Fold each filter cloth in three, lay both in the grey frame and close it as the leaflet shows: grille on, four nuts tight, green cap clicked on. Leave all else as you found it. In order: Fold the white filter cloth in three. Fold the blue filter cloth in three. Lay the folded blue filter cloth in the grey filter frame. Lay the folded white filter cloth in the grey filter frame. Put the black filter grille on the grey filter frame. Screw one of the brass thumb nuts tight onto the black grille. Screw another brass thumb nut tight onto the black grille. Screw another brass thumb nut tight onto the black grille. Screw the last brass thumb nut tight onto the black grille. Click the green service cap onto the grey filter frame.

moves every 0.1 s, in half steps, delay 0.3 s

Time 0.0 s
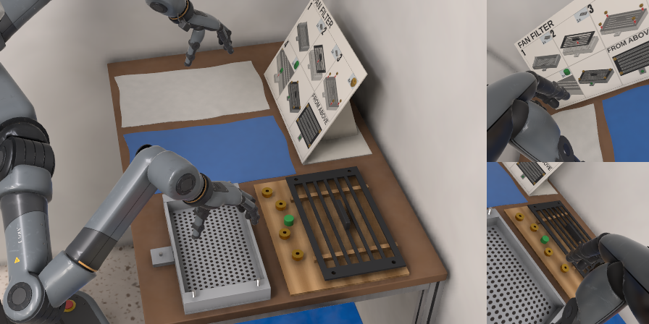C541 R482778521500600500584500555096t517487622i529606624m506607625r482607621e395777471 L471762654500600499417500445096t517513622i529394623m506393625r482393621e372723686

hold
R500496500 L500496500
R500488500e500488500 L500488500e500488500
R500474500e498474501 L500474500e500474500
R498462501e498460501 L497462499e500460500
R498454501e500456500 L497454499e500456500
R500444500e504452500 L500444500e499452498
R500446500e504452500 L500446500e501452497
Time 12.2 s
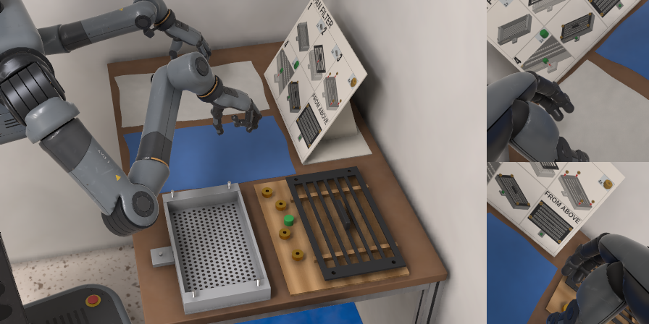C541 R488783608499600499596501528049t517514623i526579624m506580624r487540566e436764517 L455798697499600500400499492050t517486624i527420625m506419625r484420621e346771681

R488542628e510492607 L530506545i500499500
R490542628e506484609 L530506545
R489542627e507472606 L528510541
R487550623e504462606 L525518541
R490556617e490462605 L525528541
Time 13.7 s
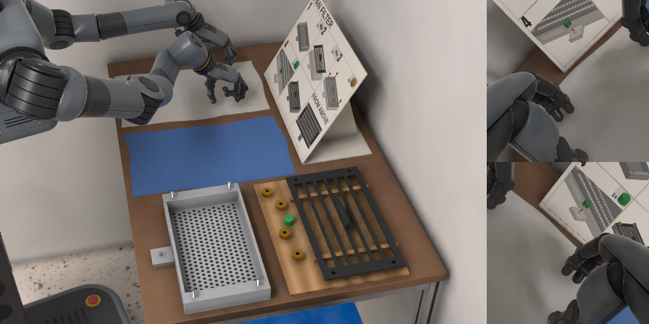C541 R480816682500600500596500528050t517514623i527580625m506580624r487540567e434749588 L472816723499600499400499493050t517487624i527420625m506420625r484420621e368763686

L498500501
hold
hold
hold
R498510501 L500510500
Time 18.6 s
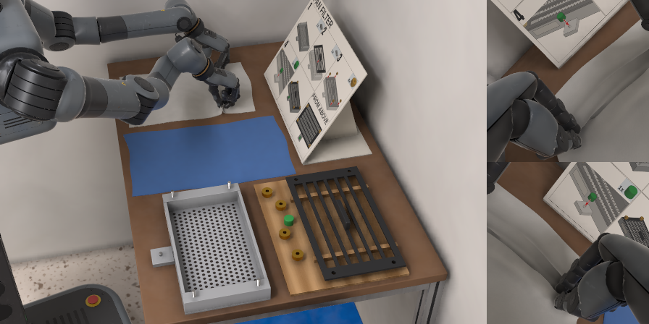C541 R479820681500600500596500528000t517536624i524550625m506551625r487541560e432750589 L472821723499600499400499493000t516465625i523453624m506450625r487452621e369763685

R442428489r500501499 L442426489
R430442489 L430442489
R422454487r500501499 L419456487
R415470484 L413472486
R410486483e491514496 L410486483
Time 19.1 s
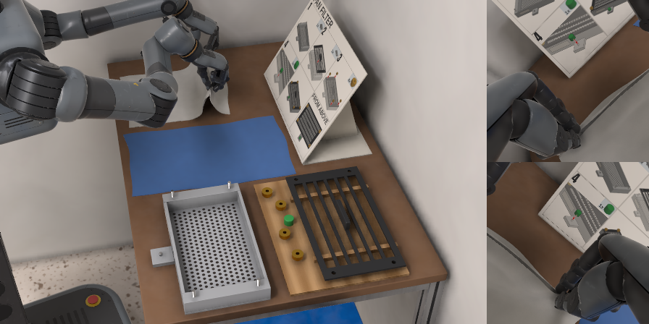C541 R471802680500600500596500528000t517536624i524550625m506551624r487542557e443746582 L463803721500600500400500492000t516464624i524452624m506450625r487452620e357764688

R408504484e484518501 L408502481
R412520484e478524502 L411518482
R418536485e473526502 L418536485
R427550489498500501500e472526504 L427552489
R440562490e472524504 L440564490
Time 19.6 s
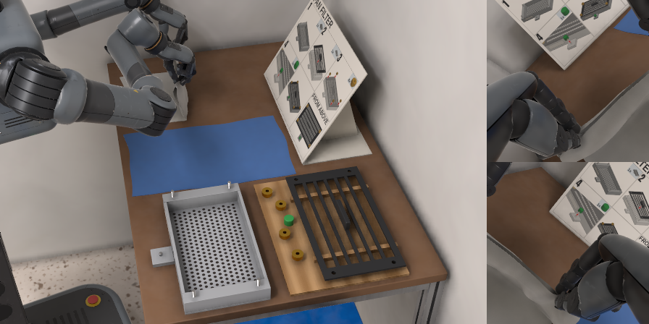C541 R448796676500600500596500528000t517536624i524550625m506551624r486543556e442750579 L440797717500600500400500492000t516464624i524452624m506450625r487452620e334766686

R455570492e483512506 L454570491
R470568493e496496509 L470566493
R483556496e505488511 L483556496
R492536498e504488510 L493536500
R497516499 L497516499
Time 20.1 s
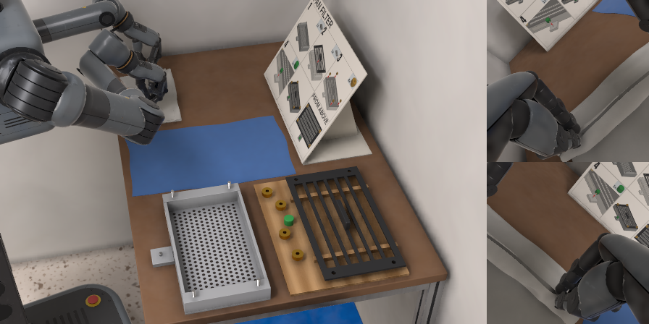C541 R430810673500600499596501528000t517536624i524550625m506551624r486543556e435756580 L422811714500600500400500492000t516464624i524452624m506450625r487452620e317767677

hold
R501500497
hold
hold
Rt501517494i499492497m500494497 Lt502482494i499507497m500504498r500499501
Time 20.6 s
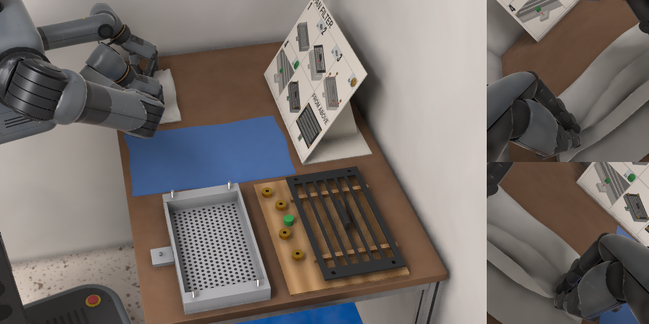C541 R427819672500600499596501528000t517536624i524550625m506551624r486543556e435754582 L420819713500600500400500492000t516464624i524453624m506450625r487452620e316768674

R500498500t500505498i500503501m500505500r500499503e508488505 L500498500t501494497i500495501m500494500r499490502
R500496500t500488500i502520502m500520501r500499505e511482507 L500496500t501512500i502478503m500480501r498477502
R502490499t500478500i503528500m500524501r500497508e513484506 L500490500t501523500i503468501m500476501r498475500
R502472499t500477500i502525499m500519500r500498507e515484502 L500470500t500524500m500477499r498478499
R506452494i501514498m500513499r500499505 L506452494t500514499
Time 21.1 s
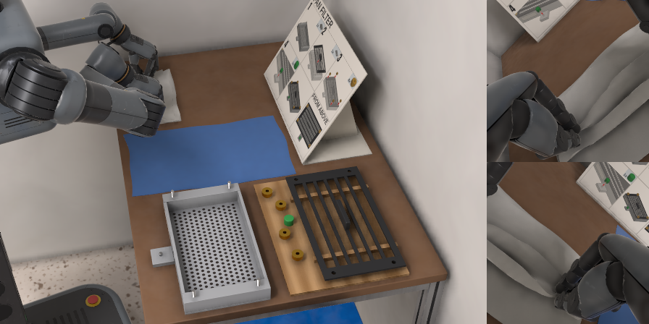C541 R427818672500600499596501528000t517537624i524552626m506554624r487542558e436753582 L420819713499600500400499492000t516462623i524451624m506447625r487447622e316768674

R526450474 L527450476
R553460453m500504500 L553460453
R578480433 L577476431
R591494420498498501500 L590492421501498502500
R595500415 L594500416e578532482
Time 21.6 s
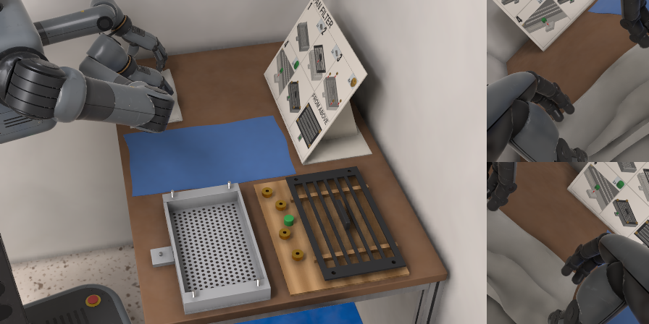C541 R431809669500600500596501528050t517514624i527580625m506579624r487540566e442749580 L423810710500600500400500492049t517486623i526421625m506420624r484420621e317768676

R592500417500498500500 L590500418500498500500e581528475
R592500417 L590500418
R593502414 L592500417
R593502414 L594500416501498497500
R594500416500498500500e514464409 L592500417
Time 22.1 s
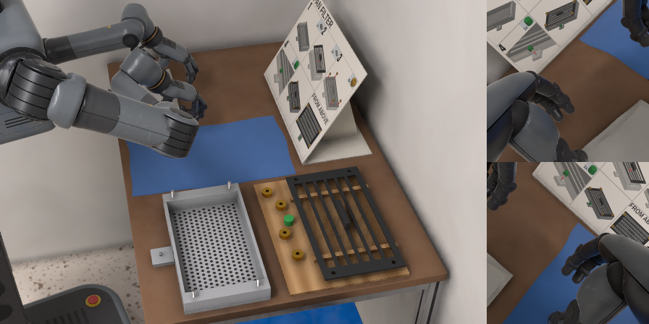C541 R456807647500600500596501529051t517513624i527580625m506580625r487540566e456746556 L448808689498600500400498491050t517487623i527420625m506420624r484420621e336775673

R594502416e509460417 L590502418
R590506421e501466426 L585506421500498500500
R577520431e495480442 L575518432
R564532444500500500500e494490459 L562534445e555484494
R545538458 L546542460e536486506
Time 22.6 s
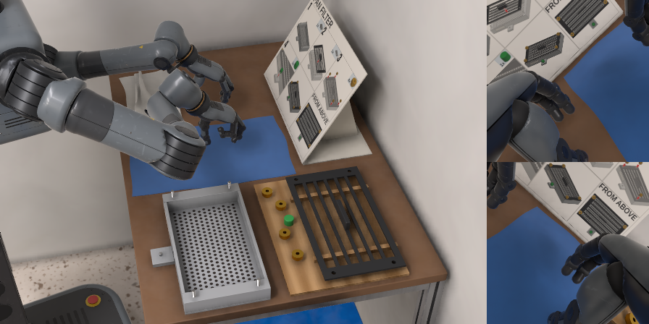C541 R481808625499600499595501530051t517513624i527580625m506580625r487540566e461738530 L473808666499600500401499490050t517487623i527420625m506420624r484420621e359777666

R530534472 L528538478e523488507
R515520486 L513522490e509494504
R504506495 L502508499
hold
hold
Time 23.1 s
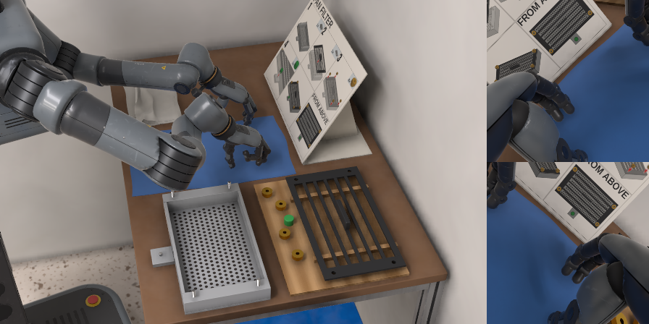C541 R495816612499600499595501531051t517513624i527580625m506580625r487540566e459735520 L487817654498600500401498489050t517487623i527420625m506420624r484420621e374773664

L500500500
hold
R501500502
L500500500
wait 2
R498510501 L500510500
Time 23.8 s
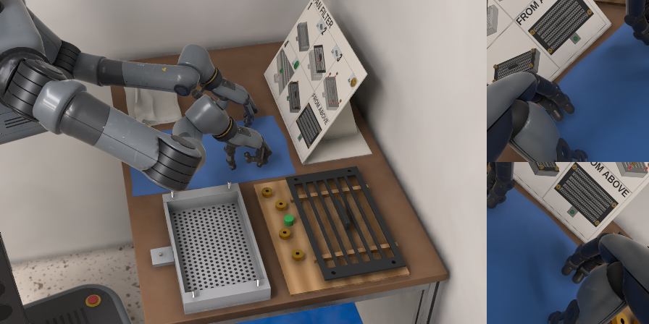C541 R495816612499600499595501530051t517513624i527580625m506580625r487540566e459736520 L487817654499600500401499489050t517487623i527420625m506420624r484420621e374773664

R498528501 L500526500
R500532500 L500530500
R500520500 L500518500
R497512499 L497514499
L498512501i500498500
R500510500
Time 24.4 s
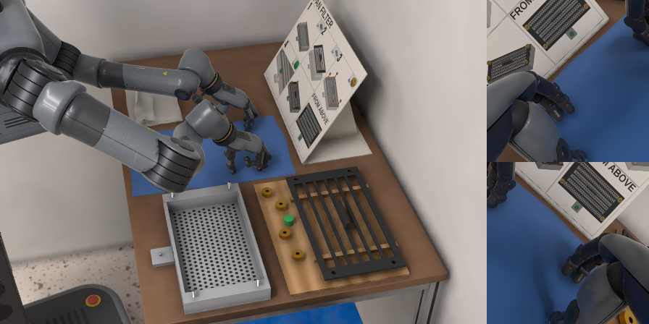C541 R495820613500600499595501531050t517513624i527580625m506580624r487540566e458738521 L487821654499600500401499489050t517487623i526421625m506420624r484420621e374773663

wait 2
Rt500504500i500497500m500498501 L498510501t500497500i500502500m500502500r500503500
Rt500506500i500495500m500496500 Lt500495500i500505500m500504500r500505500
R499508498m500495500 Lt500495500m500504500r500506500
Rt500505500i500495500m500495500 Lt500496500m500504500r501506499
Rt500504500i500495500m500496500 Lt500496500i500504500m500504500r501506499
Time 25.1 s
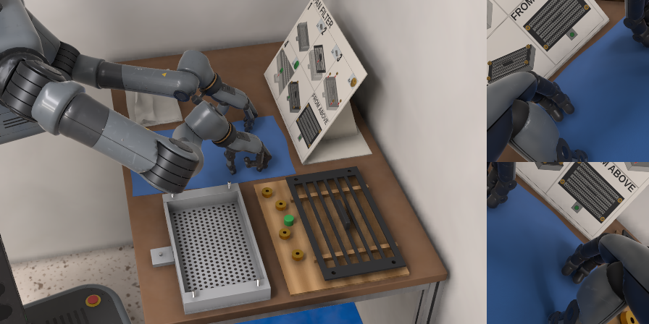C541 R495820613501600500595499530050t517513624i527580625m506579624r487540566e458739522 L487821654500600500401500489049t517486623i526421624m506420624r485421621e374774663

Rt500504500m500496500 Lt500496500i500504500m500504500r500506500
Rt500504500i500495500m500496500 L498508501i500504500m500504500
Rt500504500i500495500m500496501 Lt500496500i500504500m500504500r500505500
Rt500504500m500496501 L498510501t500496500i500504500m500504500r500505500
Rt500505500i500495500m500496500 Lt500496500i500504500m500504500r500505500
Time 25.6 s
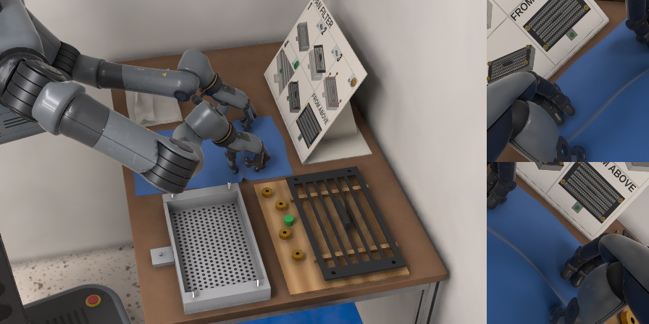C541 R495820613500600500595500531037t517520624i526573625m506572624r487540566e458738522 L487821654500600500401500489038t517481623i526425624m506427624r485430621e374773663

Rt500505500i500495500m500495500 Lt500496500m500504500r500505500
Rt500505500i500495500m500495500 Lt500496500i500503500m500504500r500505500
Rt500505500i500495500m500496500 Lt500496500i500503500m500504500r500505500
Rt500505500i500495500m500495500 Lt500495500i500503500m500504500r500505500
R501510497t500506500i500495500m500495500 Li500503500m500504500r500505500
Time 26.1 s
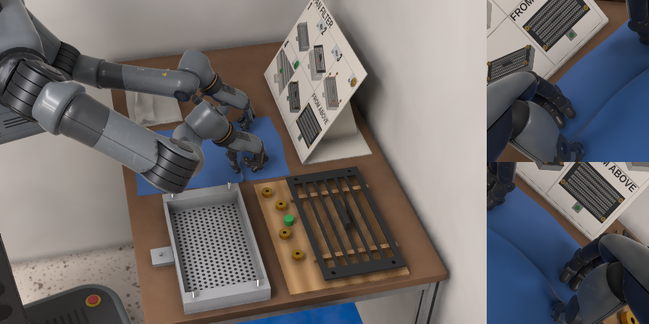C541 R495820613500600500595500531025t516525624i525567625m506566624r487540566e458738522 L487821654500600500401500489028t517476623i526429624m506433624r486438621e374773663

Rt501506500i499495500m500495500 Lt500495500i500503500m500504500r500505500
Rt501506500i499494500m500495500 Lt501495500i500503500m500505500r500505500
Rt501506500i499494500m500495500 L500508504t501494500i500503500m500505500r500506500
R501510497t500507499i499493499m500495500 Lt501494500i500503501m500505500r501506500
Rt500507499i499493499m500495500 Lt500493500i500503501m500505500
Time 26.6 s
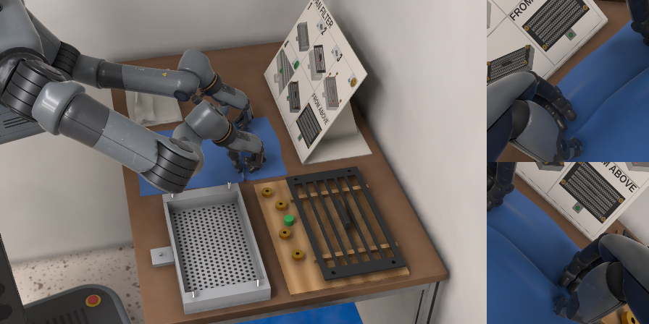C541 R495820613500600500595500531012t516532624i525561625m506558624r487540566e458738522 L487821654500600500401500489019t516472624i525433624m506439624r487445621e374773663

Rt500506500i499493500m500495500 Lt500493499i500504500m500505500
Rt500501500i499494499m500494500 L498510504t500494500i499506500m500505500
Rt500504499i500497499m500498499 Lt500494500m500505500
R501510497t501511496i500494498m500495497 Lt500494500i499505500m500506500
R501508497t501517494i499492497m500493496r500500497 Lt500497499i499507499m500502499
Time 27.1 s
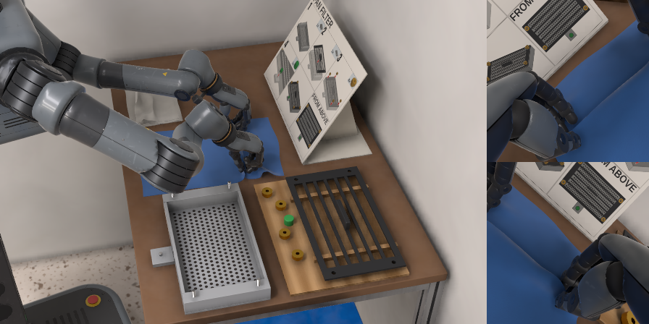C541 R495820613500600500595500531000t517537624i524553625m506552625r487540566e458738522 L487821654500600500401500489005t517464624i525438625m506446625r487453621e374773663

Rt502520494i499490497m500491496
R501508497r500500497 Li499507500
Rr500500497
Rt502520493r500500497 L498510504t501490497i500504498m500503498
Rt502521493r500500497 Lt501484496i500506497m500505498
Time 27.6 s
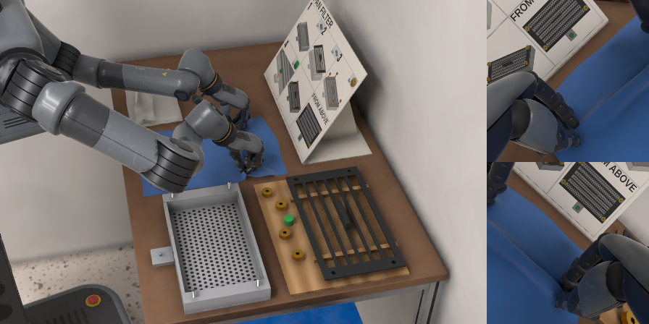C541 R495820613500600500595500531000t517537625i524552625m506551625r487540564e458738522 L487820654500600500401500489001t517463625i524444625m506448625r487453621e374773663

Rr500500497 Lt502480493i499508495m500506497
Ri499490496m500491495 L499508503i499509496
Rr500501498
hold
Rr500501499
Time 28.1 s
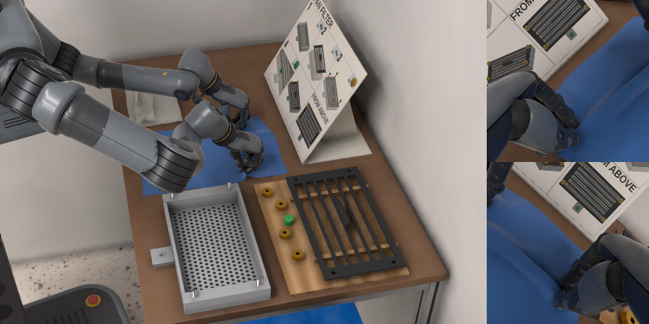C541 R495820613500600500595500531000t517537625i524551625m506551625r487540559e458738522 L487820654499600500401499489000t517461624i524445625m506448625r487453621e374773663

Rr500501499
R501500497r500501499 L498500501
R495478496r500502499 L493476500500500500500
R490450495 L485450498
R475426494 L472428494
R459420490500498500500e505460474 L458422489
R446428489e502462473 L445428487
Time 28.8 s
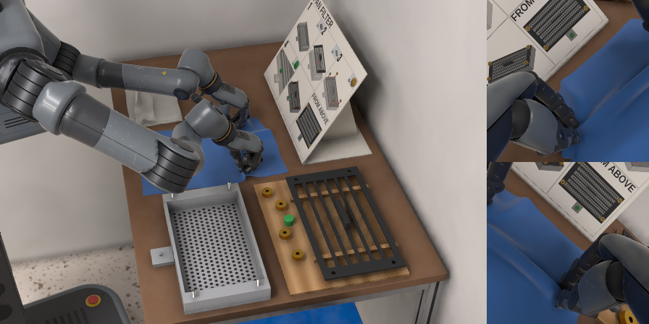C541 R495818613499600499595501531000t517537625i524552625m506551625r486542557e458737521 L486819654499600500401499489000t517460624i524446625m506448625r487453621e373774663

R435440486 L433440487
R425454485 L424456484
R418470482 L416470482
R413484481e492504486 L412484479
R410500480e492512491 L410502480
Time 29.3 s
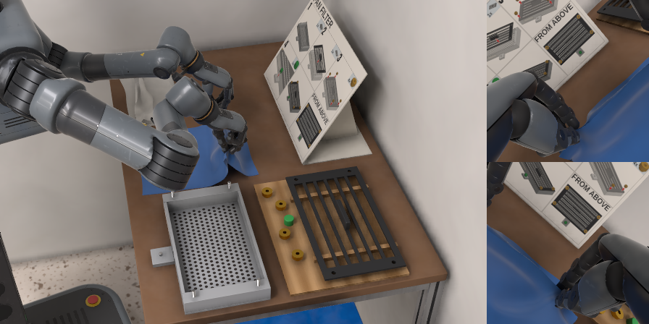C541 R483799610500600500595500531000t517538625i524552625m506551625r486543556e459729513 L474800651500600500401500489000t517460624i524446625m506448625r487453621e365776665

R411518482e489526497 L413520481
R417534483499500503500e487536501 L417534483
R425548485 L427550484
R438560487 L437562485
R453568492 L451570490
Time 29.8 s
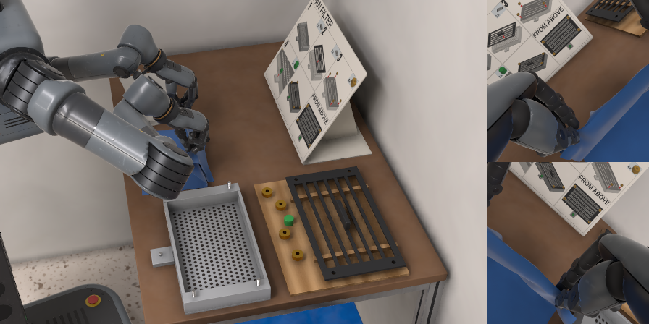C541 R460797605500600500595500531000t517538625i524552625m506551625r486543556e456732509 L451798646500600500401500489000t517460624i524446625m506448625r487453621e344779664

R468568494e485536509 L465570493
R481558495e489526509 L481560495498502501500
R489542497e492518505 L492540498
Re495508503 L496520500500500500500
R499506498
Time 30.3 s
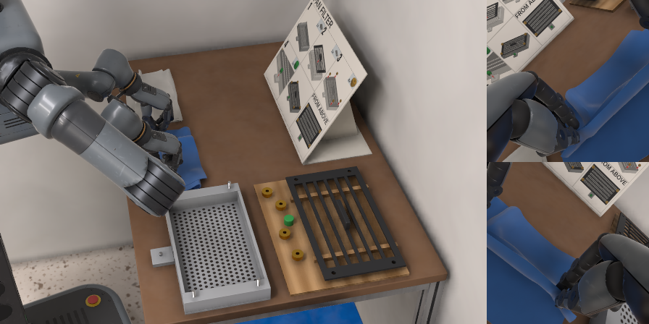C541 R445813602499600500595501531000t517538625i524552625m506551625r486543556e451743511 L435814643499600500401499489000t517460624i524446625m506448625r487453621e325777661

hold
hold
hold
R501500502
Rt502518494i499491497m500492496 Lt501485495i499508497m500505498r500499500
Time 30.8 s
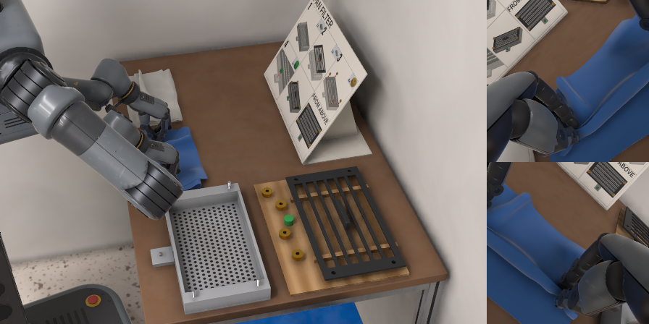C541 R443818601499600500595501531000t517538625i524552625m506551625r486543556e450745511 L434819643500600500401500489000t517460624i524446625m506448625r487453621e323777661

R501498502t501507497i500501500m500502499r500499503 Lt500496498i500499499m500496500r499492501
Rt500489499i501515501m500516500r500499505 L501500502t500514500i501485500m500485500r498480502
R500496500t500479499i502524500m500521500r500497508 L501496502t500524500i502483500m500480500r497471501
R500488500t500478499m500518499r500498507 L500488500i502480500m500483499r498480499
R500472500t500487499i501514498m500513499r500499505 L500470500i501489500m500486499
R496458498m500507500 L496456500m500493500r500496499
R485452495502500496500t500499500i500502499 L485450498500500496500
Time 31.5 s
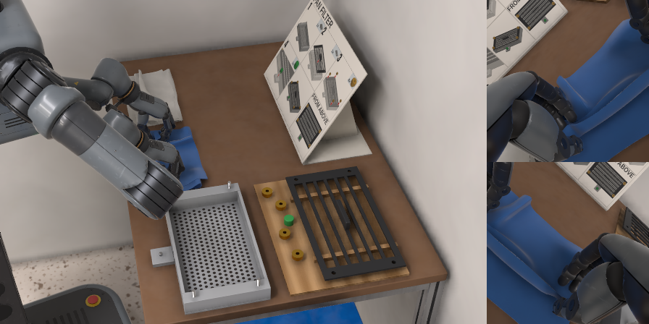C541 R443818601499600500595501531027t517525624i525568626m506568625r487541563e450745511 L434818643499600500401499489027t517475624i526431625m506432625r485429623e323777661

R478460495503500493500e502496499 L476462496501500494500
R481494495e500506507 L479496497
R487520498e497512507 L490520499501500497500
R496520500 L497520499
R500506500500500500500
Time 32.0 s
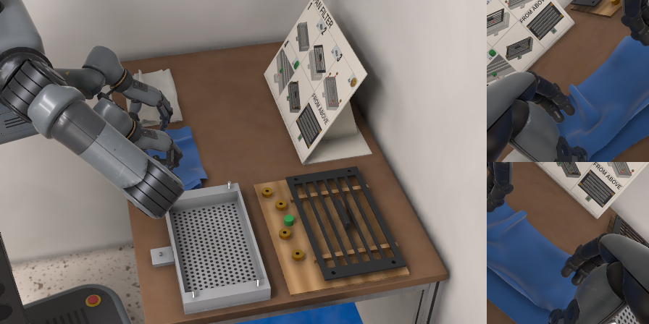C541 R440808601502600501595498531044t517516623i526577624m506577625r487540566e451743510 L431808642502600501401502489044t517484624i526423625m506423625r485423621e320776661

hold
hold
hold
hold
R502516503 L509516504
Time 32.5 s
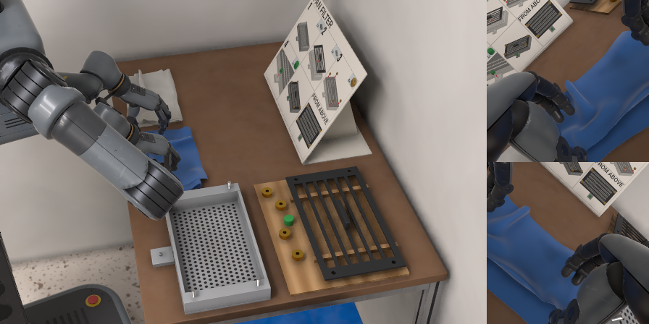C541 R439811600502600501595498531044t517516623i526577624m506577625r487540566e450745511 L430812642503600501401503489044t517484624i526423625m506423625r485423621e318775660

R503536505 L521536511
R502548503 L520546509
R501546502 L510544505
R499532503 L503534501
R500516500 L500518500
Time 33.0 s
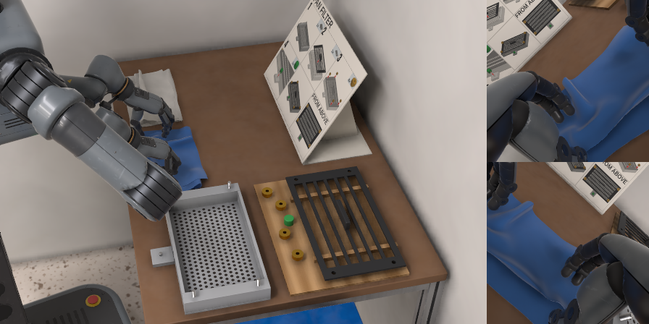C541 R439816601502600501595498531044t517516623i526577624m506577625r487540566e449746511 L433817643503600501401503489044t517484624i526423625m506423625r485423621e320776661

R499512498 Lt500499500
R500510500 L498512501
hold
Ri500500501 Lt501499500
Rm500501501
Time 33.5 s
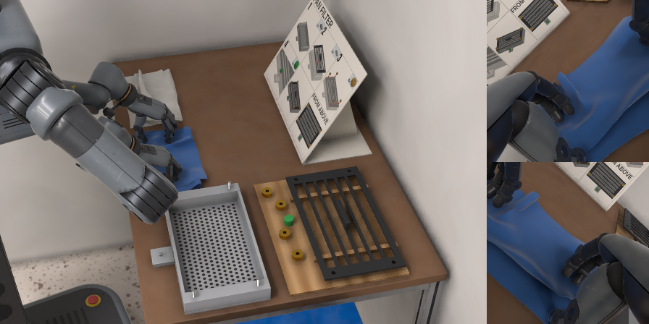C541 R439821601503600501595497531044t517517623i526577624m506577624r487540566e448749512 L434820643503600501401503489045t516484623i526423625m506423624r485423621e321776660

hold
Rt500499501
R500508500500500500500m500501501 L498510501
R500508500501502497500 L498510501499502503500t501498501
R500506500m500501501 L499508503m500501501
hold
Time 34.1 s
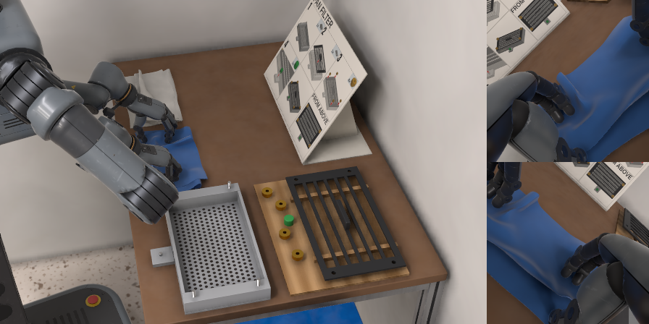C541 R439821601503600501595497531044t517517623i526577625m506577624r487540566e448749512 L434820643503600501401503489045t516484623i526423625m506423624r485423621e321777660

Ri500500499 Lt501499500
Li500500501
Rt501498500
hold
Li500499500
R502506499499500498500t501504500i500497500m500496500 Lt500495500i499506500m500505500r500505500
Rt501505500i500496500m500495500 L501508502498498501500i499507500m500506500
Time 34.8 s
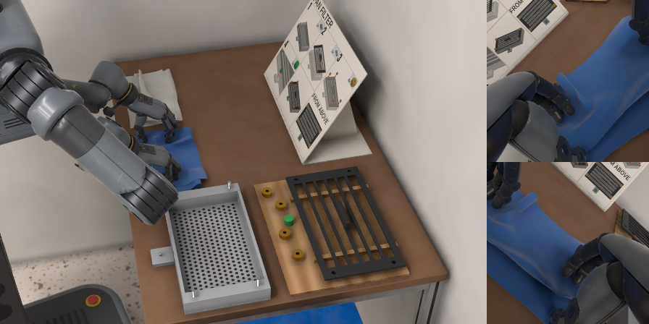C541 R439821601504600502595496531044t516517624i526577624m506577625r487540566e448750512 L434820644503600501401503490044t517483624i526424625m506423625r485423621e321776661

R504508500499498498500i500496501m500494500 Lt500495500r501506500
R507508500t500505500i500496501m500494500 L503510501499498503500t500495500i499508500m500506500r501506500
R509506499i500495500m500495500 L504510502t500495500i499508500m500506500r501506500
R509506499t500505500i499493500m500494500 L504508502t500495500i499509499m500506500r501506500
R509506499t500505500i499494500m500494500 L504510502t500494500i499509499m500506500r501506500
R507506500t500505500i499494500m500495500 L502510503t500493499i499509499m500506499r501506500
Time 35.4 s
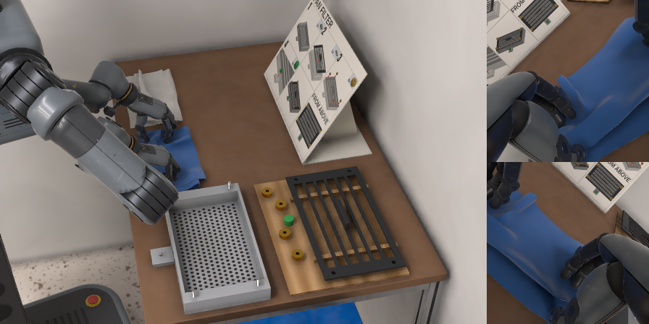C541 R440820602505600501595495532036t517520624i526573625m506571625r487540566e448750513 L434820644503600500401503489033t517479624i526430626m506429625r485429621e321777660

R507506500t500505500i499493500m500495500 L502508503t500493499i499507499m500506499r501506499
R507506500t500505500i499493500m500495500 L502510503t500493500i499507500m500505500r501506499
R507506500t500505500i499493500m500495500 L502510503i499507500m500504501r501506500
R506506499t500506500i499493499m500495500 L502510503t500493499i499507499m500504500
R506506499t500506500i499492499m500495500 L502510503t500496499i499509498m500506500r500505500
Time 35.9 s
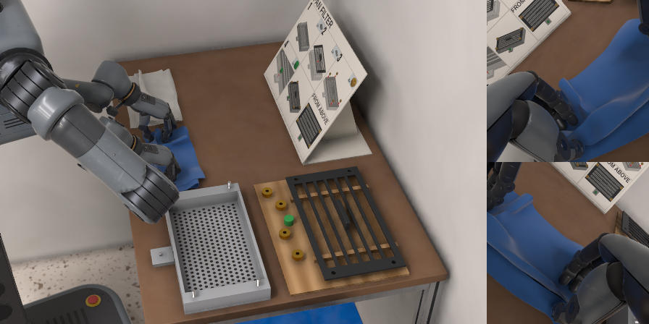C541 R441820602505600501595495532022t516525624i525563625m506563625r487540566e448749513 L436820644503600500401503489017t517473624i525441625m506439624r486439621e323777660

R507508500t500506500i499493500m500495500 L505510504m500506500r501506500
R507508500t500507500i499494500m500495500 L505508504m500506500r501506500
R507508500t500503499i500494499m500495500 L505508504t500491498i500502499m500501499r500505500
R506508499m500494500 Lt501485496i500505498m500502498
R506506499m500494500 L501508502t502480495i499508497m500503498
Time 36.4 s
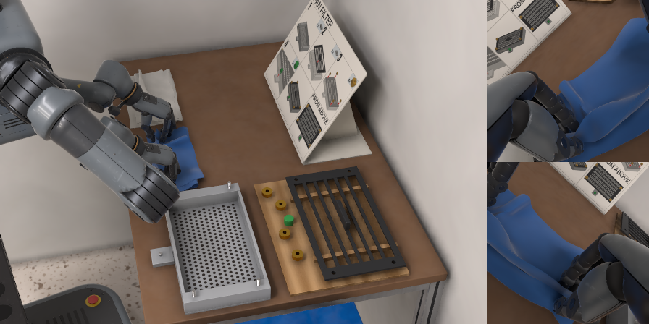C541 R442820602505600502595494532007t516531624i524553625m506556625r487540566e448749512 L437820644503600500401503489009t517472624i524450625m506445625r487447621e324777660

Rt501510498m500499499 L501508502t502480494i499509496
Rt502517496i500495498m500497497r500500498
Rt502522494i499492497m500495496r500500497 Li499509496
Rt502521493 Lm500505498
Rr500500497
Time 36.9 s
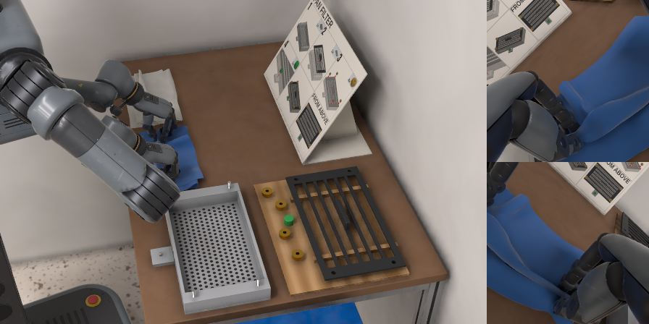C541 R443820602505600501595494532003t516530624i524549625m506550625r487540566e449748512 L438820644502600500401502489003t516468624i524450625m506446624r487452621e325778661

Rm500494497r500500497
hold
Rr500500497 Lt502484495i499509497m500504498r500499500
L500504500t501493498i500498500m500495500r499491501
Rr500501497 L500500500t501508500i502482501m500488500r498476502
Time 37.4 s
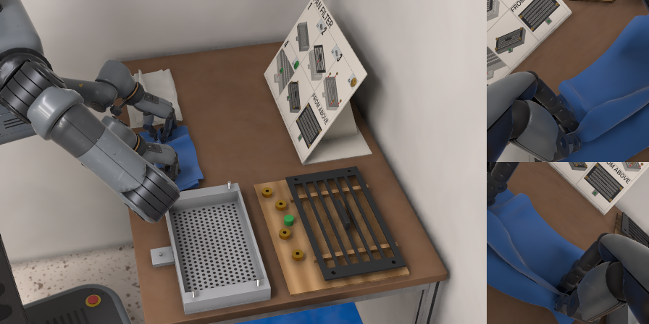C541 R443820602505600501595495532000t516533624i524550625m506550624r487541562e449749512 L438820644502600500401502489003t516468623i524450625m506446624r487452621e325778661

L501498502t501516500i502475501m500478500r498477500
Rr500501498 L501494502t500518500i502476499
Rr500501499 L500492500499500498500t500511500i502480497r499492498
R501506497r500501499 L499490498501502497500t500504500i501492498r499495499
L499490498501502497500i500499500
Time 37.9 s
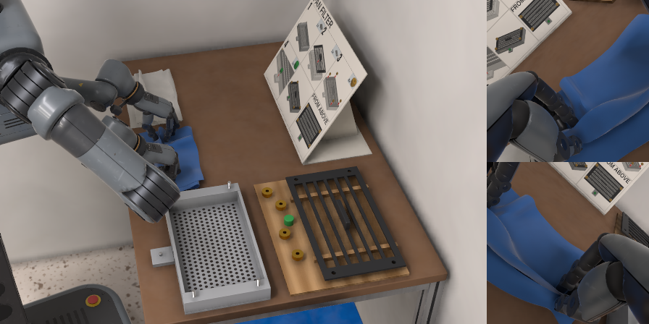C541 R443820602505600501595495532000t516533624i524550625m506550624r487541558e449749512 L438820645502600500401502489021t517473623i525438626m506434624r486432623e325778661

Ri499491496 L497490499501500497500
L496492500t500499500
L494494499
L493496497i500501500
R502506499 L492498498
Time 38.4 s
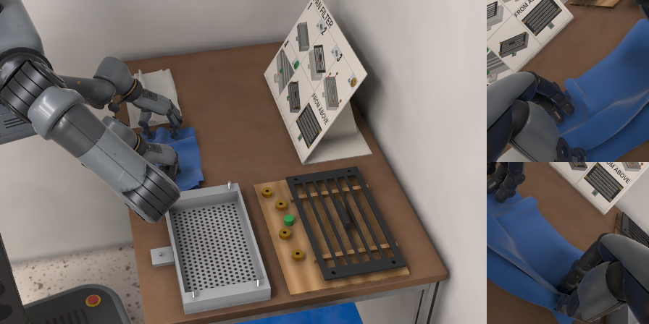C541 R443820602505600501595495532000t516533624i524550625m506550624r486542556e449748512 L437817644504600500401504489045t517484623i526422624m506423624r485423621e324777661

Rt502519494 L492498498
L494498499
hold
hold
hold
